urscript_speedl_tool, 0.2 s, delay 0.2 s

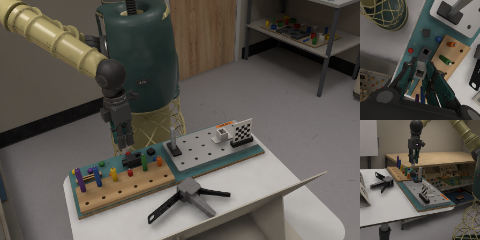R -218 661 822, 0 100 0, 54 0 -84, 22. Camera 785, -3 59 81, 100 6 0

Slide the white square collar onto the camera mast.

speedl(in_tool([0.195, 0.045, -0.094, 0.01, -0.04, 0.23]), a=5)
rq_move(235)
